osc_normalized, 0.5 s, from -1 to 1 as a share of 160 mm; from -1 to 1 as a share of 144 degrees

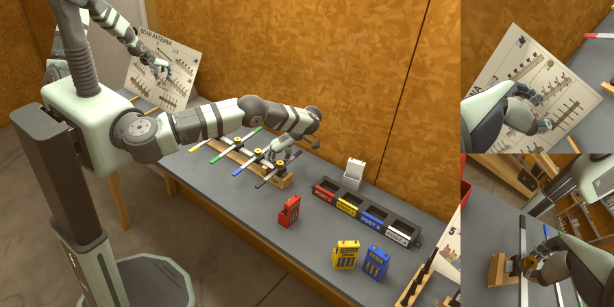R 495 -354 91, 1 1 -100, -77 64 -1, 20, tips 11 22 105, 20 54 106, 5 54 104, -8 35 48. L 515 279 166, -1 0 -100, -100 -1 1, 37, tips 13 -14 104, 20 -64 106, 5 -64 105, -9 -34 56. Base. Camera -380 -960 1031, 55 53 -65, 68 -73 -2

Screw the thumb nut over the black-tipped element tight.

[0.013, -0.015, 0.003, 0.005, 0.002, -0.430, 0.90, 0.002, 0.007, -0.001, 0.000, -0.007, -0.006, 0.000, -0.007, 0.001, 0.000, 0.000, 0.000, 0.000, -0.002, 0.001, 0.000, 0.000, 0.000, 0.10, 0.000, 0.000, 0.000, 0.000, 0.000, 0.000, 0.000, 0.000, 0.000, 0.000, 0.000, 0.000, 0.000, 0.000, 0.000]
